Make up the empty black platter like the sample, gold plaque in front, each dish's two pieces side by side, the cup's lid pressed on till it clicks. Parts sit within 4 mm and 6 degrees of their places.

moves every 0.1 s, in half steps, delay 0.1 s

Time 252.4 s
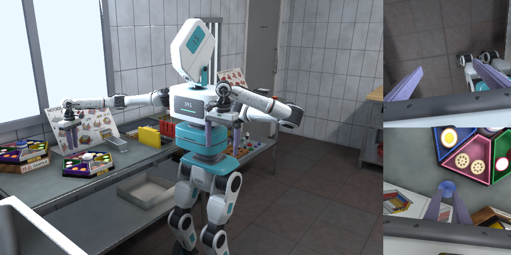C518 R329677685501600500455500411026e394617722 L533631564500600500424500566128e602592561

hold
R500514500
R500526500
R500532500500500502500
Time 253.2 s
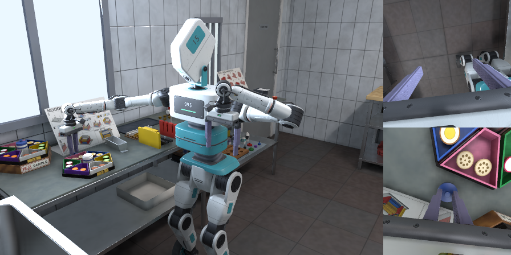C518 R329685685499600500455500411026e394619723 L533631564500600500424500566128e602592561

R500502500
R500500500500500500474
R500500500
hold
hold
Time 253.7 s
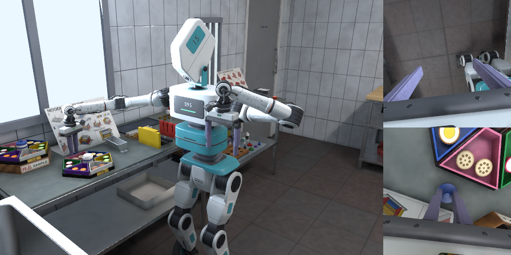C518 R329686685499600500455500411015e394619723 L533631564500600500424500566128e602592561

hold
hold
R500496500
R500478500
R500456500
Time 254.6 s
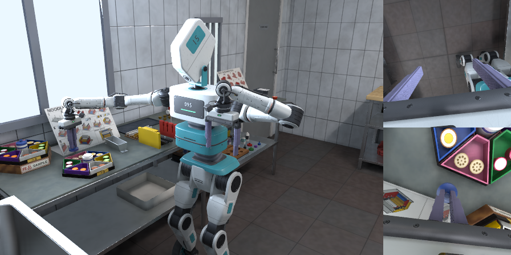C518 R329674685499600500455499411013e394616723 L533631564500600500424500566128e602592561

R500500500
hold
R500498498
R505484495
R515470484
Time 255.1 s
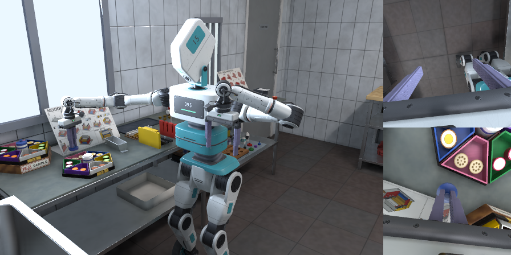C518 R329673684499600500455500411013e394615723 L533631564500600500424500566128e602592561

R532462465
R547464445
R559470432
R562478427500500498500
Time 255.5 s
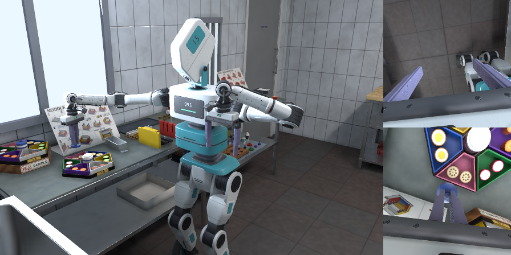C518 R339665674499600500455499411013e394615723 L533631564500600500424500566128e602592561

R562486427
R562488427
R564490427
R560494431
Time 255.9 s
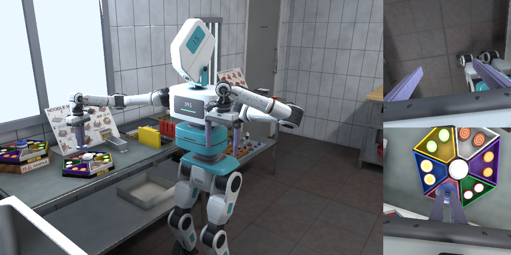C518 R353662658499600500455500411013e393616718 L533631564500600500424500566128e602592561

R547504447e495496479
R530510466
R515506484
hold
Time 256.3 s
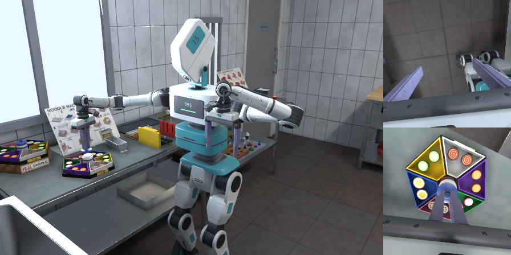C518 R360663650499600500455500411013e392616715 L533631564500600500424500566128e602592561

hold
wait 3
R498500502
hold
hold
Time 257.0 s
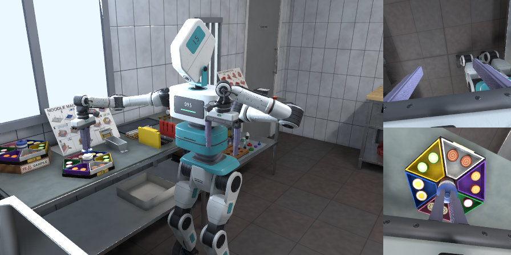C518 R360663650500600500455500411013e392616715 L533631564500600500424500566128e602592561

hold
R500516500
R500530500
R500532502
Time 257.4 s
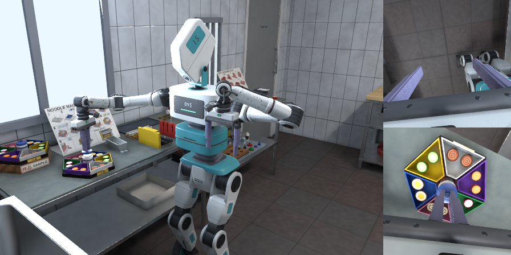C518 R360666650500600500455500411013e392617715 L533631564500600500424500566128e602592561

R500526502
R500524500
R500524500
R500530502
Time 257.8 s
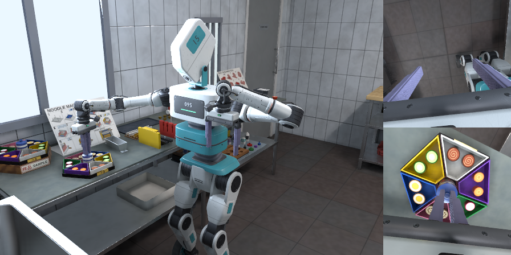C518 R360670650499600500455499411013e392618716 L533631564500600500424500566128e602592561

R500540502
hold
R500540502
hold
R500540502
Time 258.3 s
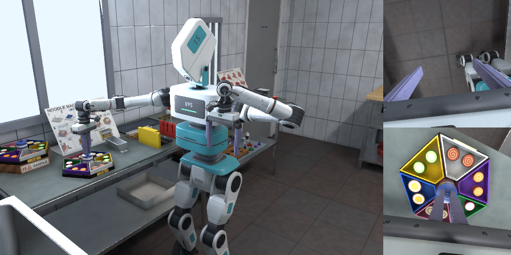C518 R360670650498600499455498411013e393618716 L534631564500600500424500566128e602592561

R500538502
R500526502
R498514500502500498500
R498500500
R498490500500500500500
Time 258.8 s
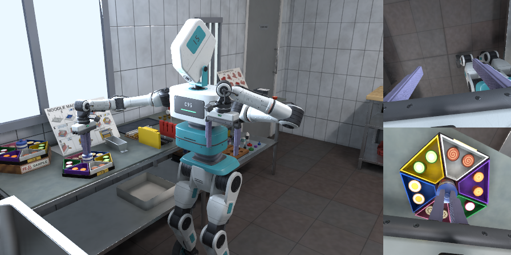C518 R360670650499600500455499411013e392618716 L533631564500600500424500566128e602592561

R500488500
hold
hold
hold
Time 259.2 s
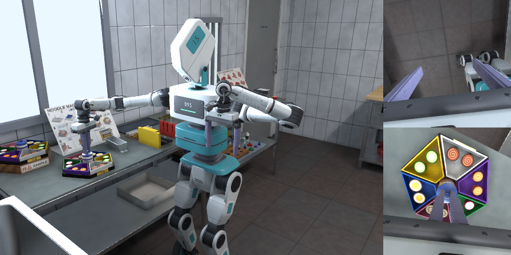C518 R360669650499600499455499411013e392618716 L533631564500600500424500566128e602592561

R500504500
R500510500500500500516
hold
hold
hold
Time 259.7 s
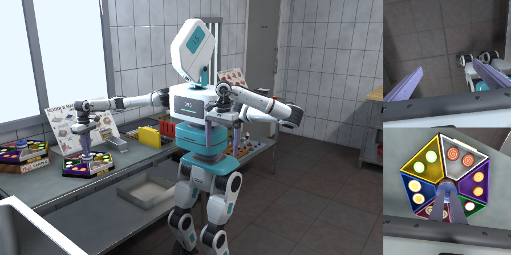C518 R360670650499600499455499411022e393618716 L533631564500600500424500566128e602592561

hold
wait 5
R500502498
hold
hold
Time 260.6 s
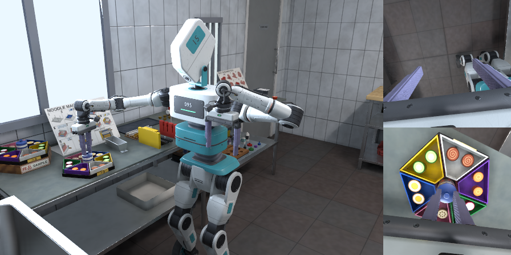C518 R360670649499600499455499411029e392618716 L533631564500600500424500566128e602592561

hold
R502478500
R506454501
R526434502
R548424506500500500540e498464514
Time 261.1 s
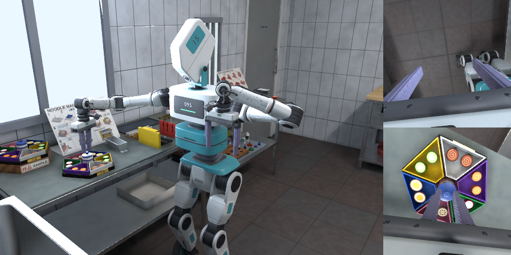C518 R361663649499600499455499411029e392616716 L533631564500600500424500566128e602592561

R565424508500500500540e499452520
R573432510502500498540e500448522
R564448508502500498540e500458514
R546466505500500498540e502474511
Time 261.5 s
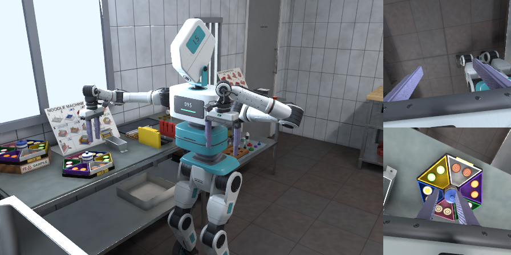C518 R375648651498600500455499411064e392606720 L533631564500600500424500566128e602592561

R524484502501500496540e501486504 Le502496502
R508496501501500496540
R500500500500500498531
hold
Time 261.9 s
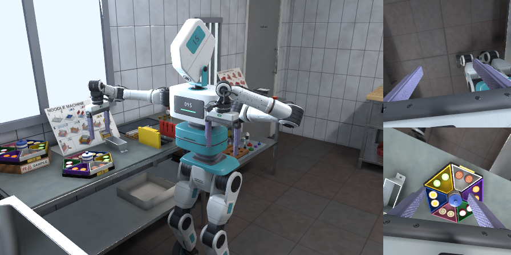C518 R380644652500600500455500411126e392604721 L533631564500600500424500566128e602592561

hold
hold
hold
hold
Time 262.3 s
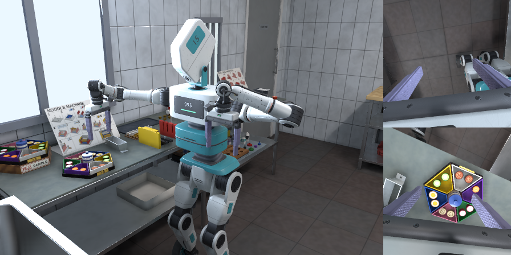C518 R380644652500600500455500411128e392604721 L533631564500600500424500566128e602592561

hold
hold
hold
hold
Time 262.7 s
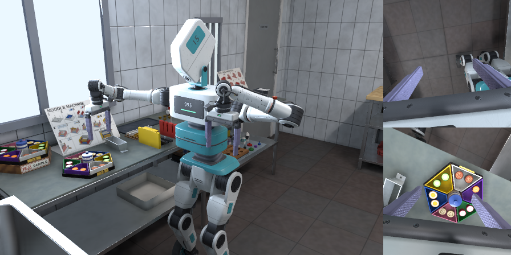C518 R380644652500600500455500411128e392604721 L533631564500600500424500566128e602592561

done
